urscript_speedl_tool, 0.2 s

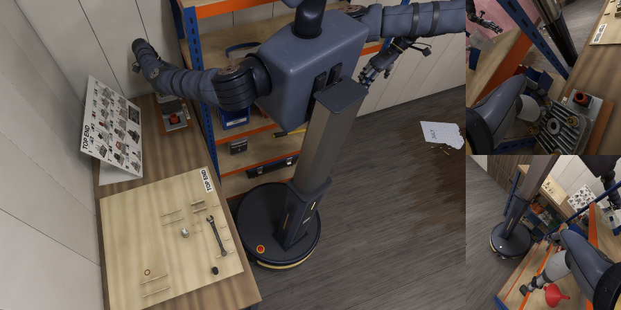R 576 893 955, 0 100 0, -88 0 -47, 96, tips 15 -12 123, 21 106 124, 4 106 125, -13 107 122, -28 104 102. L -310 948 997, 0 100 0, -96 0 27, 4, tips 15 -35 124, 23 -54 125, 6 -54 125, -10 -44 56, -22 -42 50. Base. Camera 1135, -3 83 55, 100 4 0

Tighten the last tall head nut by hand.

speedl(in_tool([0.000, 0.000, 0.000, 0.00, 0.00, 0.00]), a=5) # right
rq_move(0) # right
set_thumb([0.000, 0.000, 0.000]) # right
set_index([0.000, 0.000, 0.000]) # right
set_middle([0.000, 0.000, 0.000]) # right
set_ring([0.000, 0.000, 0.000]) # right
set_little([0.000, 0.000, 0.000]) # right
speedl(in_tool([0.000, 0.000, 0.000, 0.00, 0.00, 0.00]), a=5) # left
rq_move(255) # left
set_thumb([0.001, 0.059, 0.021]) # left
set_index([0.007, -0.033, 0.015]) # left
set_middle([0.000, -0.015, 0.007]) # left
set_ring([0.000, 0.000, 0.000]) # left
set_little([0.000, 0.000, 0.000]) # left
set_base([0.000, 0.000, 0.00])
